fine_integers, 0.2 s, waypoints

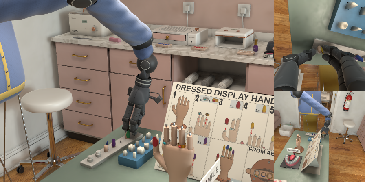R 578 267 41, -20 -12 -97, 5 -99 11, 19, tips 0 -21 177, 15 19 178, -15 20 178. Camera 1250 -1059 715, -42 85 -33, 90 43 -3
57789,26698,4090,30124,643,-3109,1890,0,-2149,17655,1517,1946,17781,-1517,2037,17789

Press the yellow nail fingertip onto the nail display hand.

57780,26683,4066,30128,641,-3108,1040,0,-1648,17655,1517,1546,17781,-1517,1637,17789
